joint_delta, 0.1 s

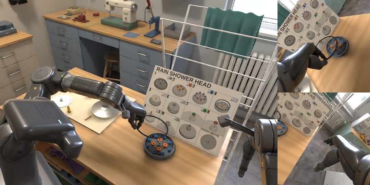R joints 109 49 -58 88 -100 96 -158, 557 -277 255, 0 0 -100, 97 24 0, 96, tips 15 -12 123, 21 106 124, 4 106 125, -13 107 122, -28 104 102. L joints 117 47 -92 116 77 -72 55, 500 128 116, 0 1 -100, -95 30 0, 0, tips 15 -40 124, 16 -54 126, 7 -45 62, -10 -42 56, -22 -42 51. Torso joints 193. Base. Camera 61 -323 748, 57 58 -58, 73 -68 3

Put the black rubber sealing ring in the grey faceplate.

L470438498483472520513500t502489496i502512495m500501501r500500500l501501501 B500500500
